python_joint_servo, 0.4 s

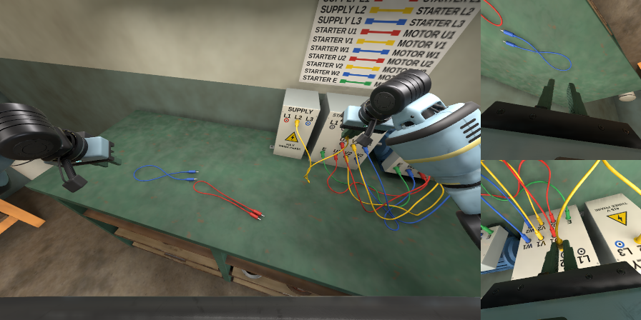R joints 82 44 -37 97 45 -100 44, 613 -361 1021, 47 -13 -87, 27 96 0, 10. L joints 95 74 -65 123 64 -83 60, 499 378 1008, 49 9 -87, -21 98 -1, 25. Torso joints 435. Base. Head 0 46. Camera 179 0 1347, 70 0 -72, 0 -100 0
right.servo_j([1.427, 0.776, -0.649, 1.699, 0.792, -1.748, 0.775])
right.gripper.move(0.010)
left.servo_j([1.650, 1.289, -1.135, 2.150, 1.113, -1.444, 1.044])
left.gripper.move(0.025)
torso.move(0.435)
base.move(0.000, 0.000, 0.000)
head.move(0.000, 0.801)

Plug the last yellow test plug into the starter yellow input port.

right.servo_j([1.450, 0.754, -0.658, 1.630, 0.780, -1.724, 0.739])
right.gripper.move(0.000)
